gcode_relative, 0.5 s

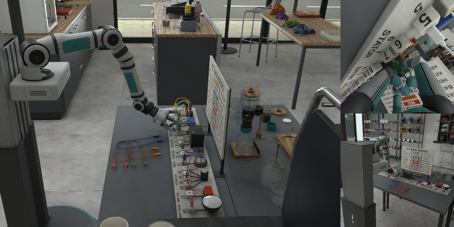R 735 160 60, 84 -17 -52, 49 -18 85, 38, tips 0 28 100, 13 3 142, 16 21 108, -16 21 108, -10 4 139. Base. Camera 561 -1636 1022, 6 90 -44, 100 -6 2

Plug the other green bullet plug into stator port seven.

G91 G1 X-0.3 Y0.1 Z19.7 A0.0 B0.0 C0.0 S38.4
